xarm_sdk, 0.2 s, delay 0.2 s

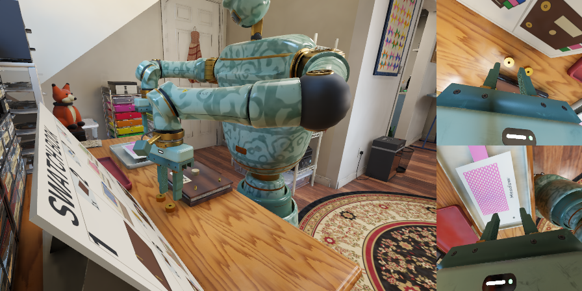R 402 -258 110, 0 1 -100, -100 0 0, 44. L 517 133 50, 2 0 -100, 26 -97 1, 38. Base. Camera 714 567 317, -59 -75 -31, -79 61 2
right.set_servo_cartesian([401.6, -257.5, 109.5, 179.7, 0.4, -90.1])
right.set_gripper_position(337)
left.set_servo_cartesian([517.3, 133.1, 50.0, 179.5, -1.1, 15.1])
left.set_gripper_position(296)
base.move(0.0, 0.0, 0.0)

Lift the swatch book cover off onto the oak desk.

right.set_servo_cartesian([401.5, -257.5, 109.5, 179.7, 0.4, -90.1])
left.set_servo_cartesian([472.1, 103.9, 80.1, 179.7, -0.8, 4.4])
left.set_gripper_position(266)
